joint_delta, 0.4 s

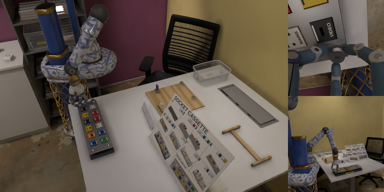R joints 46 47 -51 131 69 38 47, 54 -341 67, 0 0 -100, -95 31 0, 34, tips 0 -26 147, 22 13 147, -21 12 146. Torso joints 525. Base. Camera 514 -1331 962, -5 77 -64, 100 5 -2

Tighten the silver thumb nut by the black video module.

R567449582500429435015501t500500499i500500500m500500500 B500500500
